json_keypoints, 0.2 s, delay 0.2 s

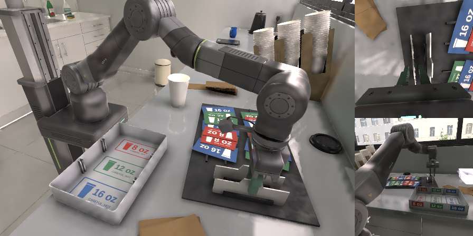R 721 -270 67, 0 0 -100, -9 100 0, 25. Base. Camera 630 -626 448, -22 80 -55, 96 29 4
{"arm": {"points": [720.5, -270.1, 187.4, 722.9, -292.4, 67.4, 718.7, -247.7, 67.4]}, "base": [0.0, 0.0, 0.000]}

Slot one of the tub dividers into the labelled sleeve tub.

{"arm": {"points": [720.2, -270.1, 177.9, 722.3, -290.0, 57.9, 718.6, -250.3, 57.9]}, "base": [-0.1, -0.2, 0.000]}
